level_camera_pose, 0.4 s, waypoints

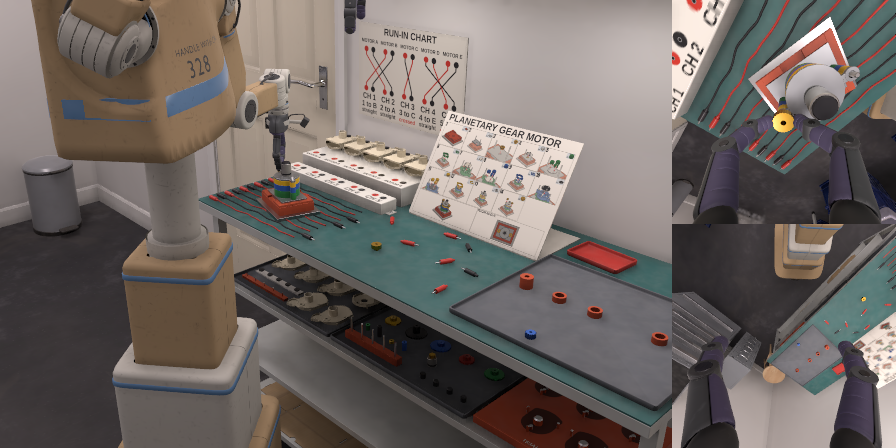R 29 170 1197, 0 100 0, 14 0 99, 126, tips 0 -74 146, 0 74 147. L -166 688 2012, -1 100 0, -11 0 -99, 20, tips 0 18 146, 0 -19 146. Base. Camera 809, 0 40 92, 100 1 0
R507543549500600500514500599126t500500500i500500500 L458672753499600500489500401020t500500500i500500500 B500500500

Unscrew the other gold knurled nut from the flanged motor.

L458672753499600500486500401019t500501500i500499500 B499500500
